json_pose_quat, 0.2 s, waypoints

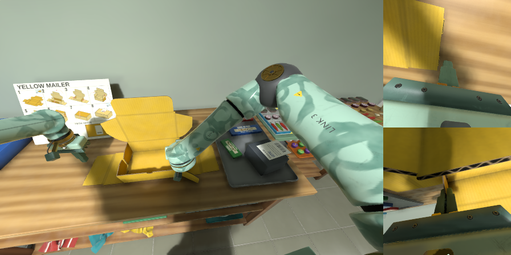R 536 -48 56, 69 -5 -72, 8 100 0, 2. L 585 371 39, -1 -1 -100, 16 99 -1, 0. Base. Head -13 42. Camera 172 -18 517, 72 -16 -68, -22 -98 0
{"right": {"position": [0.536, -0.048, 0.056], "rotation": [0.371, 0.037, 0.928, -0.013], "gripper": 0.002}, "left": {"position": [0.585, 0.371, 0.039], "rotation": [0.002, -0.079, -0.997, 0.003], "gripper": 0.000}, "base": [0.000, 0.000, 0.000], "head": [-0.219, 0.742]}

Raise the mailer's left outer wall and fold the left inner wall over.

{"right": {"position": [0.536, -0.046, 0.050], "rotation": [0.368, 0.037, 0.929, -0.011], "gripper": 0.000}, "left": {"position": [0.585, 0.371, 0.027], "rotation": [0.002, -0.082, -0.997, 0.003]}, "base": [0.000, 0.000, -0.001]}
